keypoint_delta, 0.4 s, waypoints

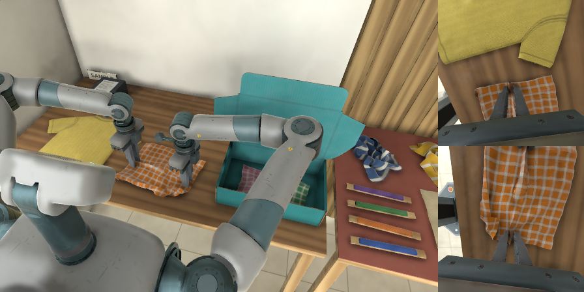R -85 827 652, 0 100 0, 39 0 92, 16. L -290 827 740, 0 100 0, 39 0 92, 15. Base. Camera 840, 2 70 71, 100 -3 0

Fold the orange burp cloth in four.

R500504500501500504498500496 L500503500498500496501500504 B500500500
